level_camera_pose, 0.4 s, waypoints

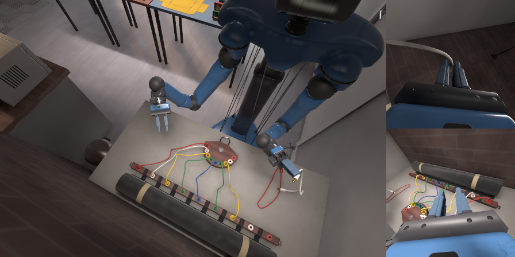R -155 775 365, 14 42 -89, -99 0 -16, 27. L 392 703 135, 23 -51 -83, -42 -82 39, 14. Base. Camera 1080, -1 90 43, 100 1 0
R461694341514542411401500484027 L598676284523449417458418539014 B500500500

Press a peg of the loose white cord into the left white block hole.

L583690298488454412435437542000
